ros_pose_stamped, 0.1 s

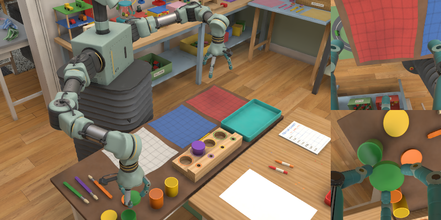R 469 -605 109, 0 1 -100, -26 97 1, 52, tips 0 -33 146, 31 18 146, -29 17 146. L 517 231 204, 0 0 -100, 0 -100 0, 142, tips 0 82 147, 71 -41 147, -71 -41 147. Base. Camera 869 -1229 1009, -32 74 -59, 92 39 -1
right_pose: {position: {x: 0.4692, y: -0.6047, z: 0.1093}, orientation: {x: -0.129, y: 0.992, z: 0.003, w: 0.000}}
right_gripper: {position: 0.0522}
right_thumb: {thumb_x: 0.0000, thumb_y: -0.0328, thumb_z: 0.1458}
right_index: {index_x: 0.0307, index_y: 0.0180, index_z: 0.1461}
right_middle: {middle_x: -0.0292, middle_y: 0.0171, middle_z: 0.1458}
left_pose: {position: {x: 0.5172, y: 0.2309, z: 0.2042}, orientation: {x: -1.000, y: 0.000, z: 0.000, w: 0.000}}
left_gripper: {position: 0.1421}
left_thumb: {thumb_x: 0.0000, thumb_y: 0.0820, thumb_z: 0.1466}
left_index: {index_x: 0.0711, index_y: -0.0410, index_z: 0.1465}
left_middle: {middle_x: -0.0711, middle_y: -0.0410, middle_z: 0.1465}
base: {forward: 0.0000, left: 0.0000, turn_left: 0.000}

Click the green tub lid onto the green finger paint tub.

right_pose: {position: {x: 0.4736, y: -0.6406, z: 0.1050}, orientation: {x: -0.129, y: 0.992, z: -0.001, w: 0.001}}
right_gripper: {position: 0.0374}
right_thumb: {thumb_x: 0.0000, thumb_y: -0.0067, thumb_z: 0.1348}
right_index: {index_x: -0.0027, index_y: -0.0034, index_z: 0.1281}
right_middle: {middle_x: 0.0044, middle_y: -0.0021, middle_z: 0.1278}
left_pose: {position: {x: 0.5173, y: 0.2310, z: 0.2042}, orientation: {x: -1.000, y: 0.000, z: 0.000, w: 0.001}}
base: {forward: 0.0001, left: 0.0001, turn_left: 0.000}
